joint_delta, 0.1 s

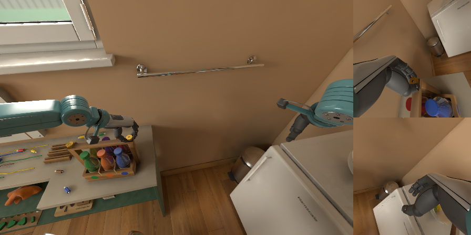R joints 102 64 -98 122 55 -92 97, 468 -336 291, 0 0 -100, 77 -64 0, 40, tips 15 20 124, 21 74 126, 4 74 125. L joints 94 71 -107 119 73 -39 13, 437 253 201, -1 0 -100, -76 65 1, 17, tips 15 -32 123, 21 -63 125, 4 -64 124. Torso joints 381. Base. Camera 126 11 642, 72 10 -69, 14 -99 0

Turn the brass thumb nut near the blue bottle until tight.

R501500501500501499499501t500499500i500500500m500500500 L508479499418758490120485t502481493i499514495m500505498 T499 B500500500
